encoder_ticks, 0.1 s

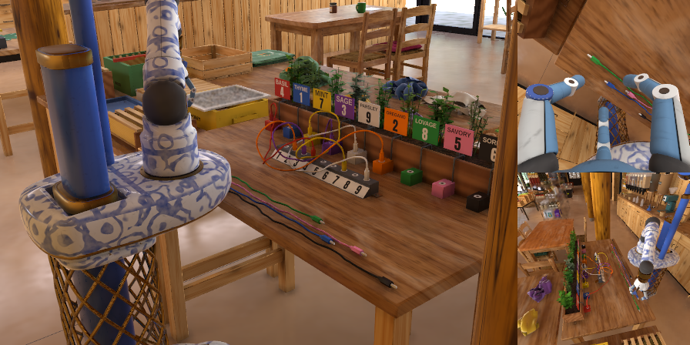R joints -61 42 0 77 1 60 140, 326 488 985, -1 2 -100, 18 -98 -2, 64, tips 0 -40 146, 35 20 146, -35 20 147. Torso joints 578. Base. Camera -519 -1250 1505, 52 77 -38, 82 -57 -4
1357,2527,2050,2928,2063,2728,3641,64,0,-40,146,35,20,146,-35,20,147,578,0,0,2048

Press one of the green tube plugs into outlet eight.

1327,2582,2039,2943,2076,2653,3705,65,0,-41,147,35,20,147,-35,20,147,578,0,0,2048
